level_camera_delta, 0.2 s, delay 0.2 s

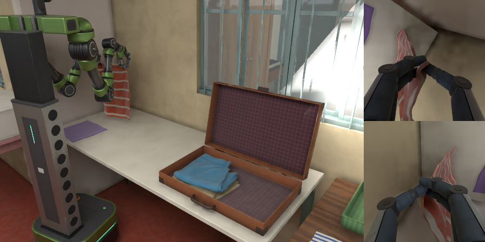R -411 489 2183, 17 93 33, -56 37 -75, 0, tips 0 -4 141, 12 0 142, -12 8 145. L -642 489 2296, 17 93 33, 26 -36 89, 0, tips 0 4 141, 12 -5 144, -12 -8 144. Base. Camera 1699, -1 39 92, 100 2 0

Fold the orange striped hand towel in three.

R496444491505501497500t500520487i500487493m500477488 L496444495505499497500t500479486i500517491m500520490 B500500500
